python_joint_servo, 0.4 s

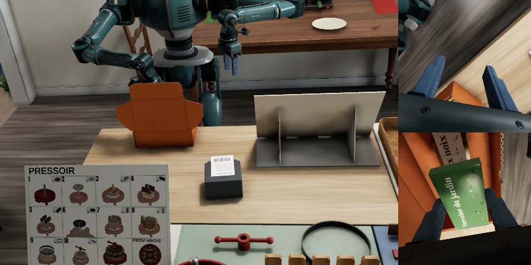R joints 72 21 -83 87 79 -78 -25, 474 -5 119, 0 23 -97, -100 0 0, 54. L joints 80 71 -79 133 89 -94 2, 330 261 213, 0 0 -100, 87 50 0, 53. Torso joints 424. Base. Camera 2100 371 1021, -84 -13 -52, -9 99 -9
right.servo_j([1.253, 0.359, -1.447, 1.523, 1.373, -1.353, -0.434])
right.gripper.move(0.054)
left.servo_j([1.400, 1.231, -1.374, 2.317, 1.552, -1.637, 0.034])
left.gripper.move(0.053)
torso.move(0.424)
base.move(0.000, 0.000, 0.000)

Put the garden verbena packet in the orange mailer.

right.servo_j([1.238, 0.363, -1.450, 1.516, 1.361, -1.335, -0.442])
right.gripper.move(0.047)
